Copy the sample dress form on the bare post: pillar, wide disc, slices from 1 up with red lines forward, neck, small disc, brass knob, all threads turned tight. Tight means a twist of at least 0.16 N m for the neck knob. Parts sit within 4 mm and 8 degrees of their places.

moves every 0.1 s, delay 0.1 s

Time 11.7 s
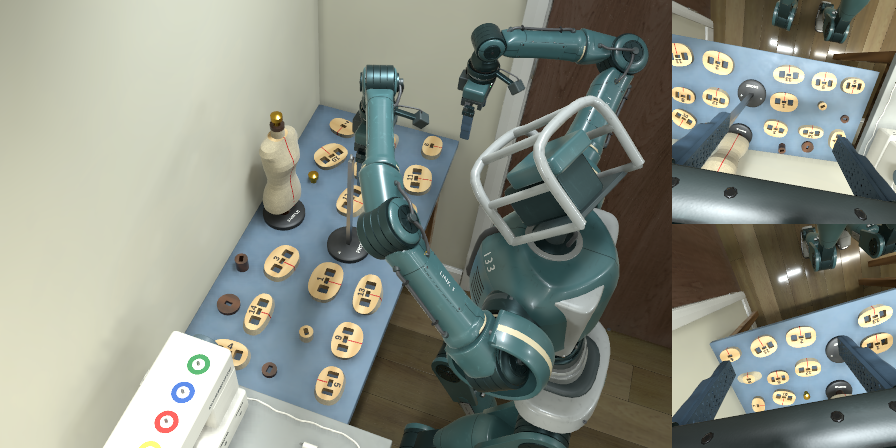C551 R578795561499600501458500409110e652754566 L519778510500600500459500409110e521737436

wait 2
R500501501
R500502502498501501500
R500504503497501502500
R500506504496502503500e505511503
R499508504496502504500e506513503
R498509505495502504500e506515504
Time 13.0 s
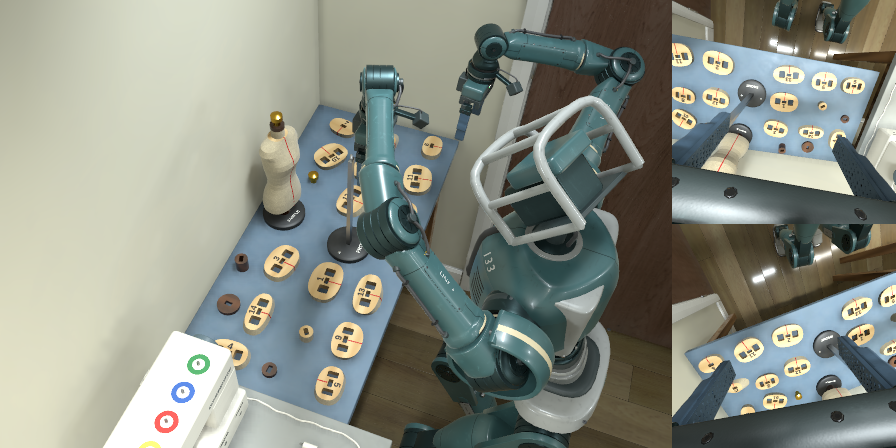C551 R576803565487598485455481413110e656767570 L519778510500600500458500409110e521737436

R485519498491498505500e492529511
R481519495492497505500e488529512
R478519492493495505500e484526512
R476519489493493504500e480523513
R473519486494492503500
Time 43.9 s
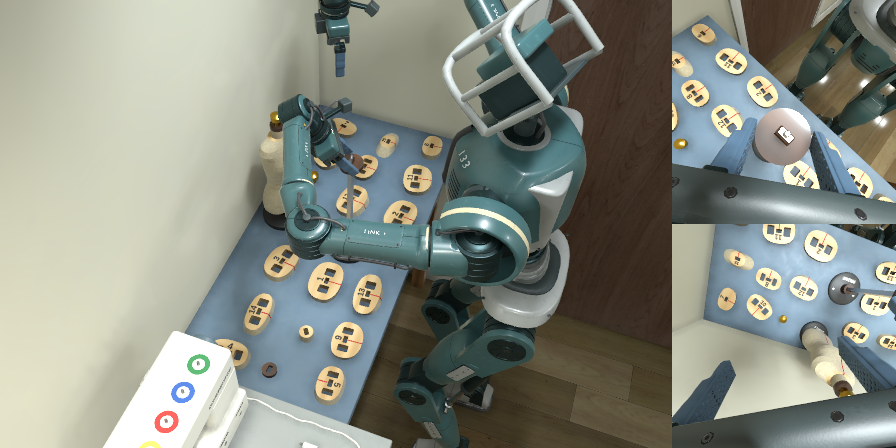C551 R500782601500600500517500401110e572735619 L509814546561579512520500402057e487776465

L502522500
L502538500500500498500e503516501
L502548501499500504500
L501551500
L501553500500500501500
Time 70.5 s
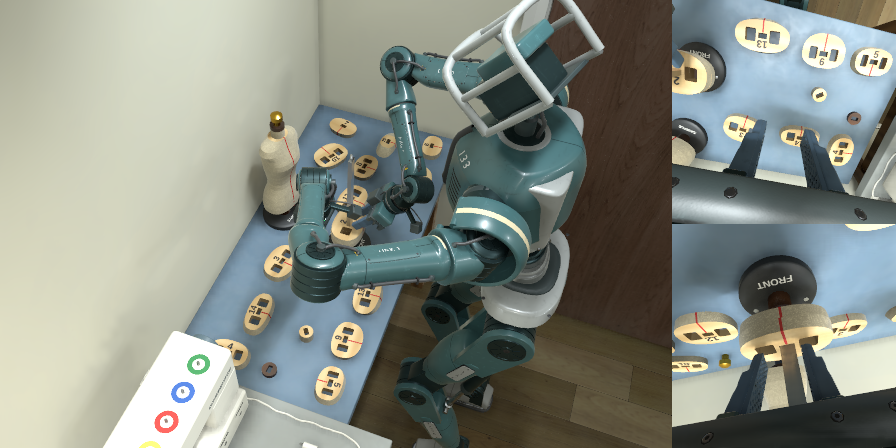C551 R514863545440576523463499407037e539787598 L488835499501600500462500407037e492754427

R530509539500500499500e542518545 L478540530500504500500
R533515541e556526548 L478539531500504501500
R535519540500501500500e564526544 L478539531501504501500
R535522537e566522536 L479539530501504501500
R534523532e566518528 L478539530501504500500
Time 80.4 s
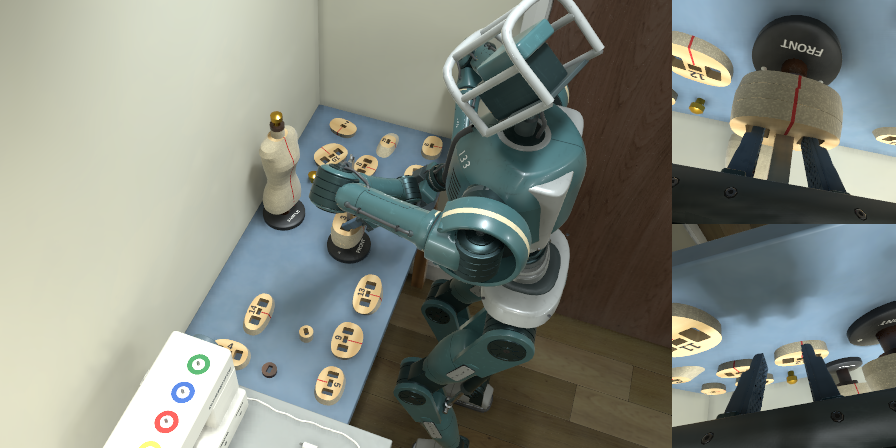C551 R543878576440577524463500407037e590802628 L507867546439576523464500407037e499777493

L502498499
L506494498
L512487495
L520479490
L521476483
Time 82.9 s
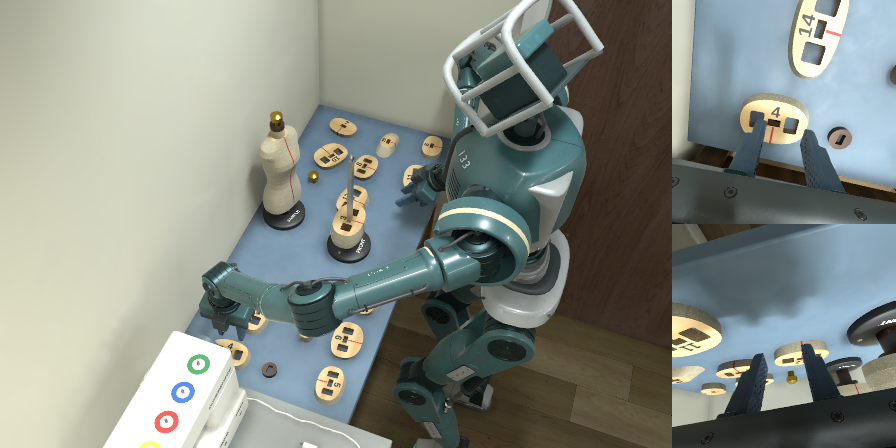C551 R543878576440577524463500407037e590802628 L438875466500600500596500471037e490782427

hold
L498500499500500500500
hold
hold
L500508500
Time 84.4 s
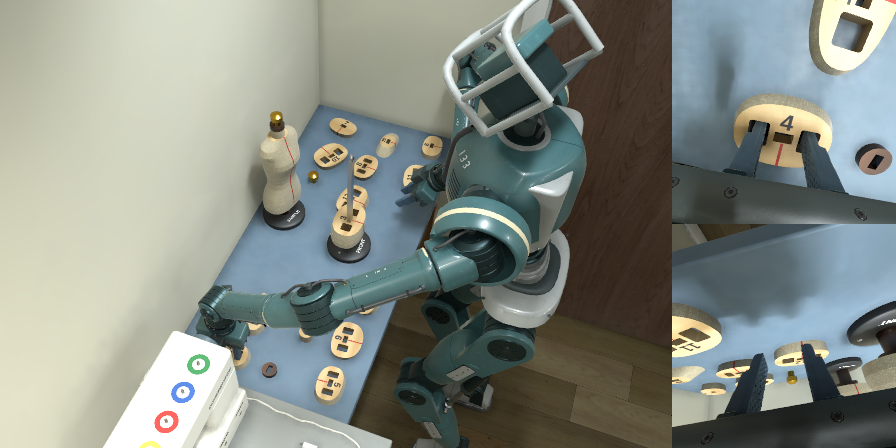C551 R543878576440577524463500407037e590802628 L436891464500600500596500471037e491794434

L500499500500500500500
L500500500
L500499500
L500494500
L500485500e497487494
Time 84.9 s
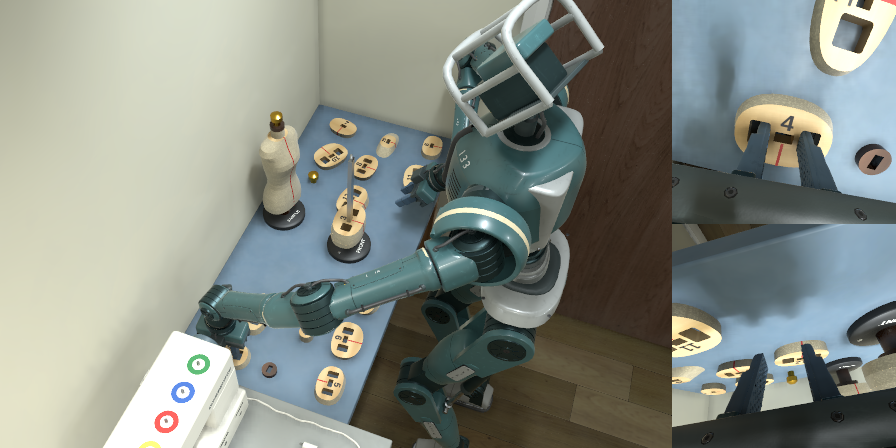C551 R543878576440577524463500407037e590802628 L436891464500600499596500471029e491794434

L504473505e497477489
L509463511e498470485
L517458520
L523456528
L527456533
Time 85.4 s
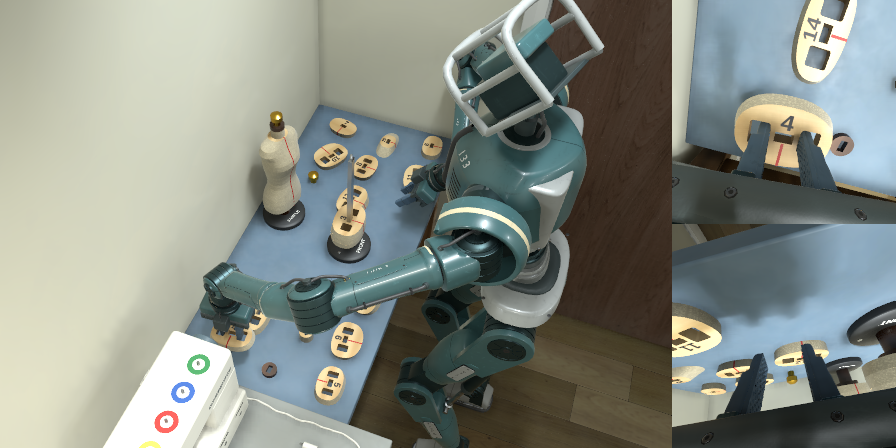C551 R543878576440577524463500407037e590802628 L441874470499600500596500472029e490782428

L528456533500499500500
L528457534500494500500
L528457534500487499500
L528458534500481499500
L529458534500476499500e498474513
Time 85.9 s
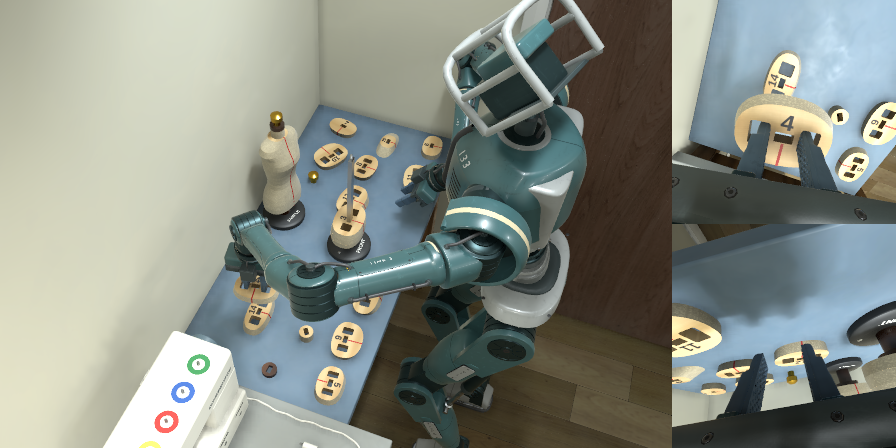C551 R543878576440577524463500407037e590802628 L456852487499600500599501484029e490769427

L529458534500473499500e499473514
L529457534500471500500
L529457533500469500500
L529457534500468500500
L529458533500468499500
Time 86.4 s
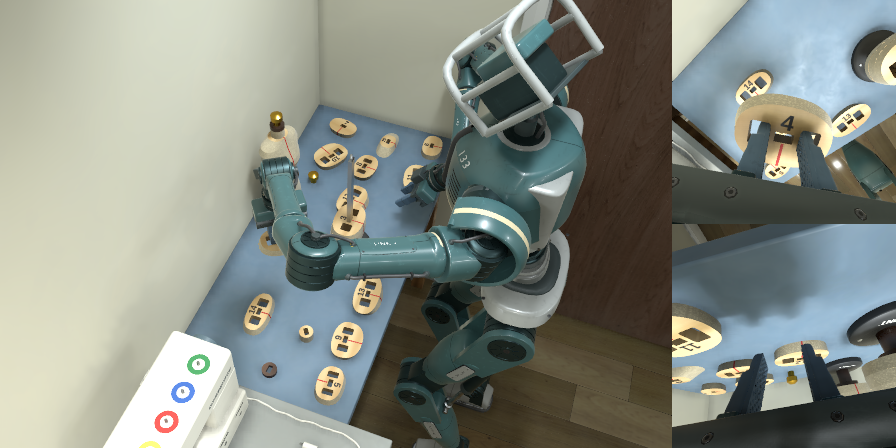C551 R543878576440577524463500407037e590802628 L471829504499600500594501534029e489756434

L529458533500469499500
L530458533500469500500
L530459534500470500500
L531461535500471500500e510471531
L533465536500473500500e513472534
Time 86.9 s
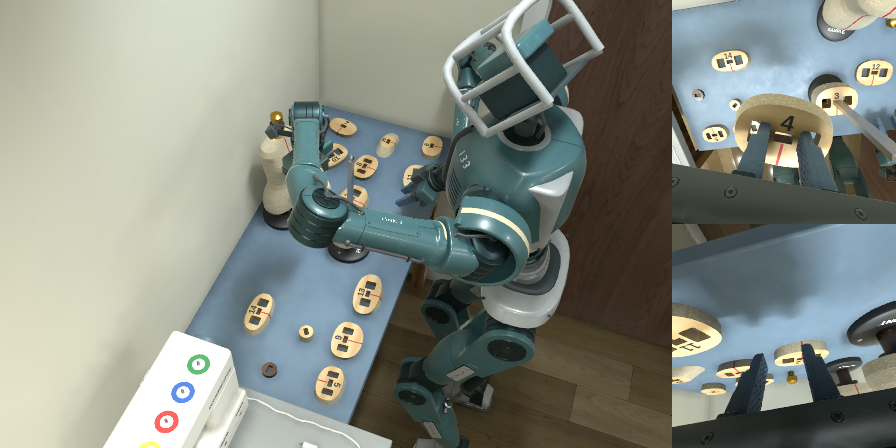C551 R543878576440577524462500407037e590802628 L486808522500600500562501578029e491743447

L534472537500477500500e514476536
L534481536500482500500
L530492533500490500500
L526503528
L520509522
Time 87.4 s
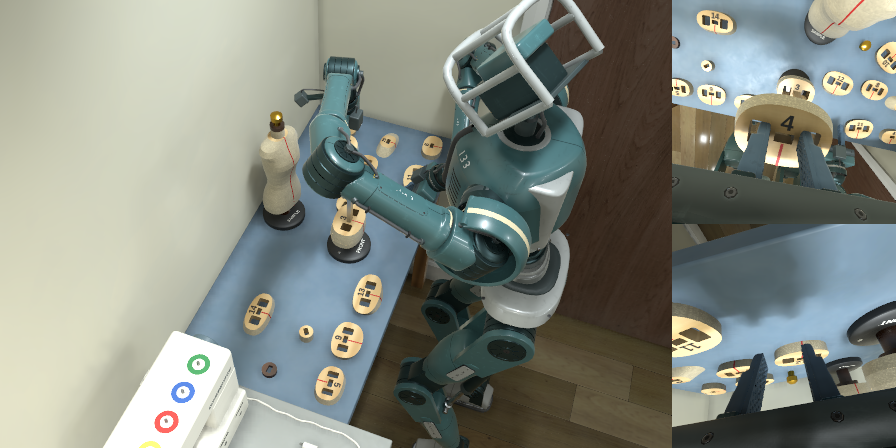C551 R543878576440577524462500407037e590802628 L503797540499600499535501594029e498732465

L514512516
L507513509501500500500
L503513503
L501508500
hold
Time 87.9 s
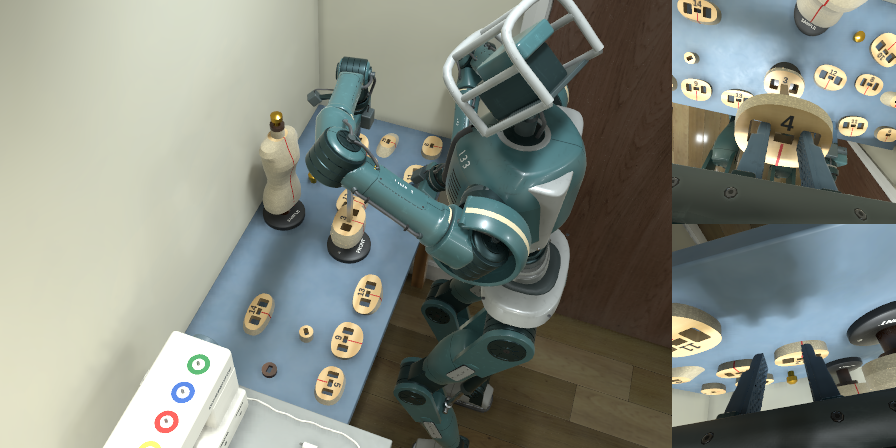C551 R543878576440577524463500407037e590802628 L508804546500600500535501594029e499734473

hold
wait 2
L499502500500499499508
L499504500
L499508500
L500511500
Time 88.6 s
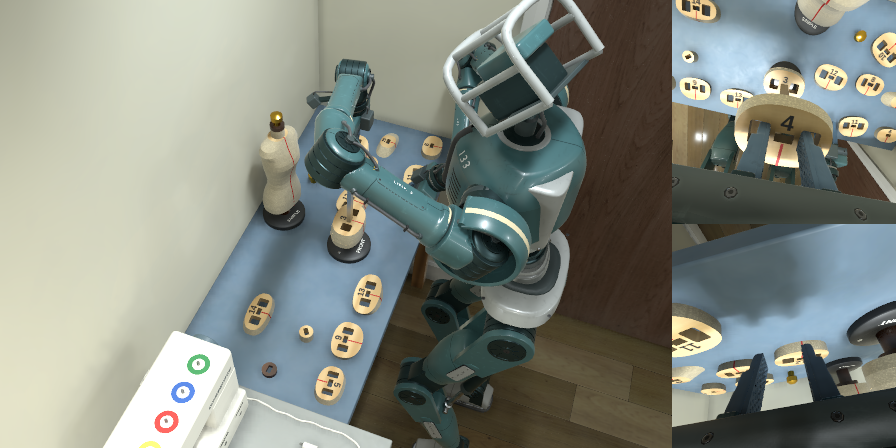C551 R543878576440577524463500407037e590802628 L508805546500600500534500594029e499735473

L501513500
L501514500500500501500
L500515500502500506500
L499517500504500512500
L498517500508500522500
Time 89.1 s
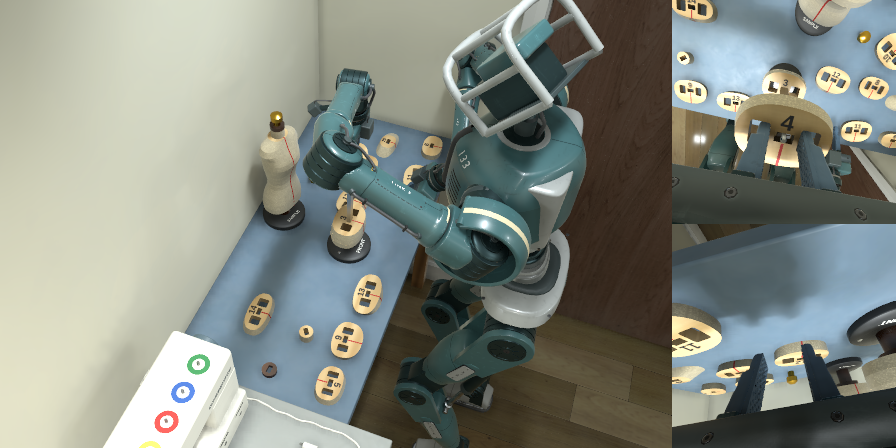C551 R543878576440577524463500407037e590802628 L508811546497600500534501594029e498737474

L498516501511500530508
L497516501512500534500
L498516501512500534500
L497516500512499533500e531498545
L498516500512499532500e515522545
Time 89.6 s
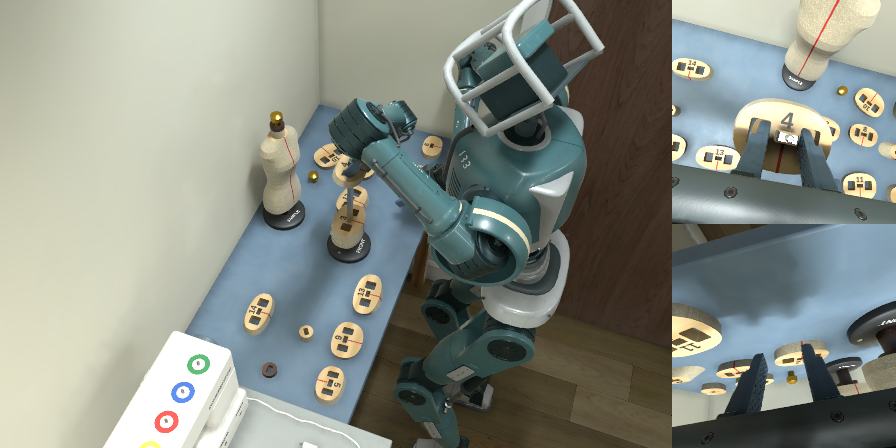C551 R543878576440576524463500407037e590802628 L507820546449584518535501594030e511725484

L499524501509500522500e495542535
L499541501505500510500e483555526
L500550501501499501500e475562514
L500549500499499498500e473564503
L500553500e474570497
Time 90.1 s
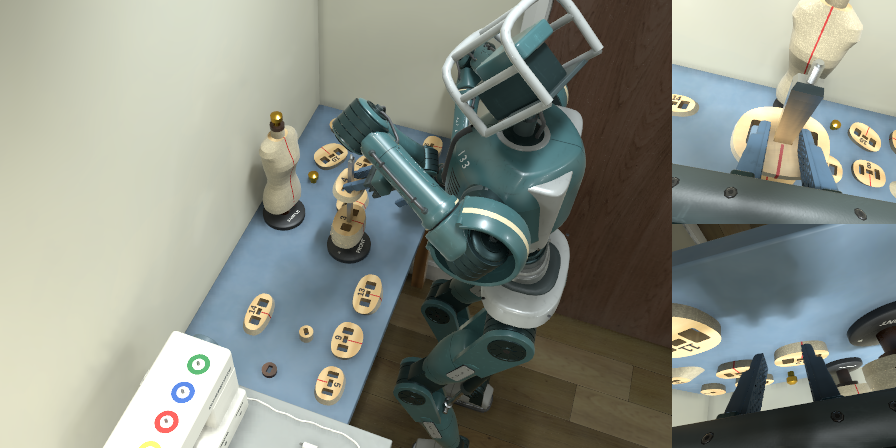C551 R543878576440577524463500407037e590802628 L507833546425560528535500594029e510744500

L501553500e479570493
Re499499500 L501545500e486564490
L501537500e492553489
L501528499e495540489
L501519499e498524493
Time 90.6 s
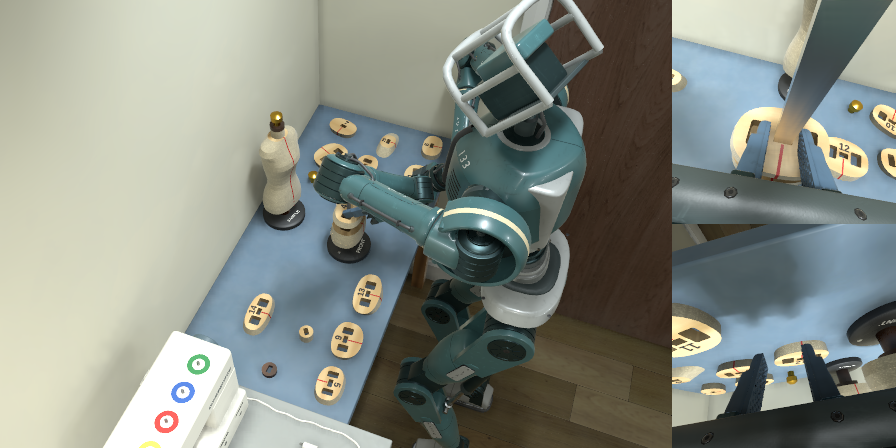C551 R543878576440577524463500407037e589802628 L507857546426561527535501594029e501776497

L501511499
hold
hold
L500500500500500500500
hold
hold
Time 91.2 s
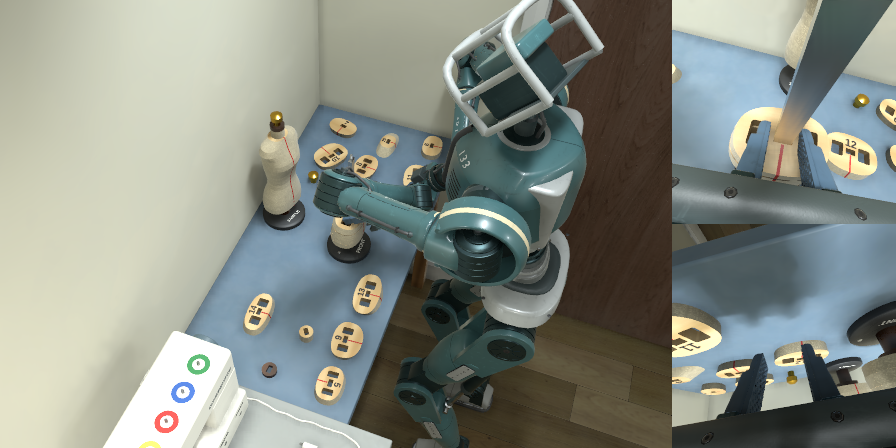C551 R543878576440577524463500407037e589802628 L507862546426561528535500594029e501783495

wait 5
L500500500500500500510
L500500500500500500509
hold
hold
hold
L502498498
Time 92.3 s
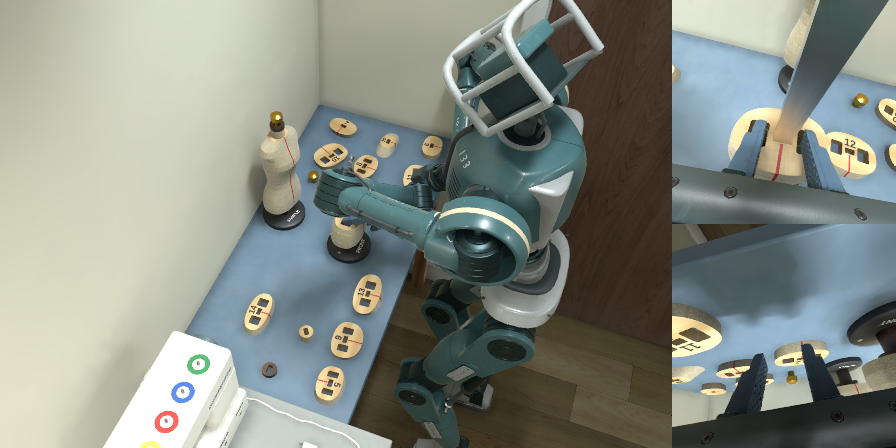C551 R543878576440577524463500407037e589802628 L507862546426561528536500593038e501783495

L507495497500499499500
L515489494
L522483491
L518482487499500498500
L504486483498499496500
